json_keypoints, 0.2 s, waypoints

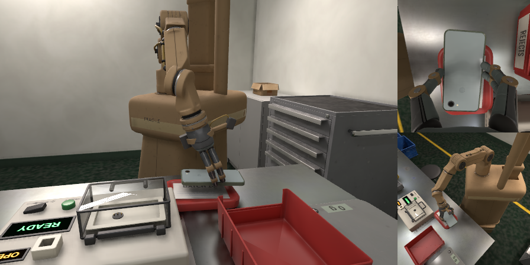R 299 320 59, -23 25 -94, 71 70 2, 64, tips 0 -41 122, 10 35 123, -10 38 123. Camera 784 589 308, -81 -52 -26, -54 84 0
{"arm": {"points": [326.3, 289.1, 171.9, 269.1, 290.2, 58.5, 328.7, 348.9, 59.8], "thumb": [0.0, -41.5, 122.0], "index": [9.7, 35.0, 122.7], "middle": [-9.7, 38.2, 122.6]}}

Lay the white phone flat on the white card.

{"arm": {"points": [346.1, 278.0, 167.0, 296.0, 282.5, 52.8, 341.8, 334.1, 55.6], "thumb": [0.0, -28.1, 121.2], "index": [9.7, 25.2, 121.7], "middle": [-9.7, 27.7, 121.8]}}
